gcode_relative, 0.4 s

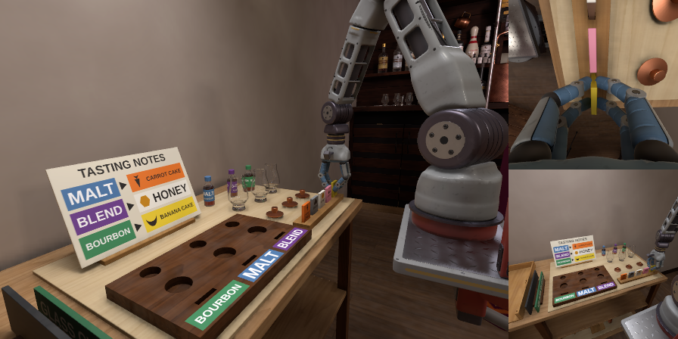R 618 -205 60, 1 0 -100, 100 -4 1, 2, tips 18 -8 146, 18 10 146, -18 9 146, -18 -9 146. Base. Camera 361 754 336, 51 -84 -21, -86 -51 -3

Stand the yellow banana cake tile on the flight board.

G91 G1 X-16.6 Y18.2 Z36.6 A0.0 B0.0 C0.0 S0.0
